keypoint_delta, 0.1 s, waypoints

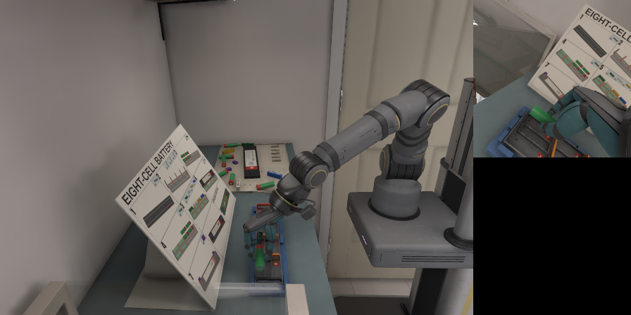R 22 467 516, -2 97 -24, -100 0 9, 6, tips 13 26 104, 13 51 106, 6 38 53. Base. Camera 1389, -2 41 91, 100 6 0

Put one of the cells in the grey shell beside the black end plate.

R500507500493499501506499500t501513496i502486495m500500500 B500500500
